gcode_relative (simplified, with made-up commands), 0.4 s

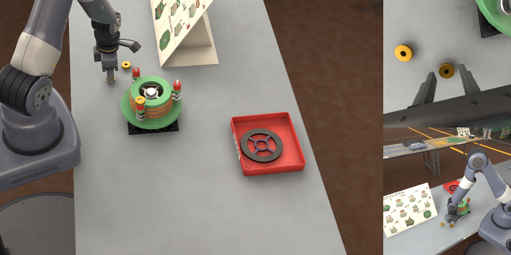R 357 205 830, 0 0 -100, -30 -95 0, 42. Base. Camera -95 -1137 2277, 31 56 -77, 90 -44 5

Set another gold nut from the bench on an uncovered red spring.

G91 G1 X0.0 Y0.0 Z-14.8
